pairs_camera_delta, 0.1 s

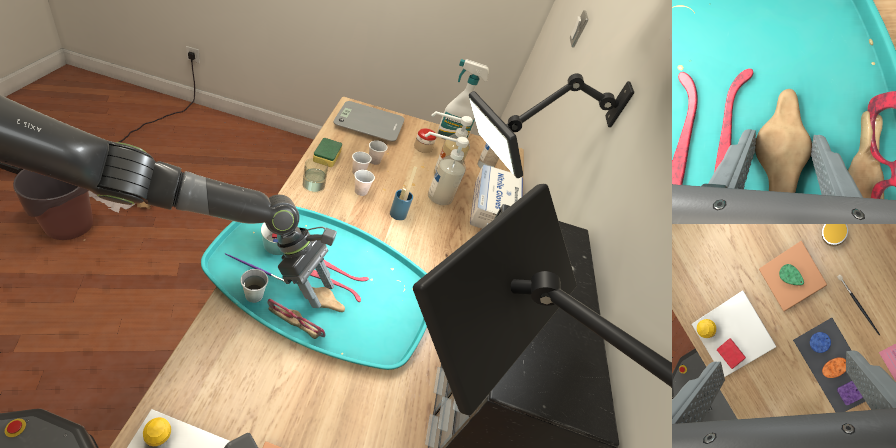R -148 309 456, -3 51 86, 70 62 -35, 110. L -32 151 973, 38 82 43, -46 57 -68, 50. Camera 814, 14 -70 -70

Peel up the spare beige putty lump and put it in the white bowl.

R: position x=+0 y=+0 z=+0 rotation rx=+0.0 ry=+0.0 rz=+0.0 | L: position x=+4 y=-8 z=-11 rotation rx=+3.1 ry=-4.0 rz=+4.6 grip=-6
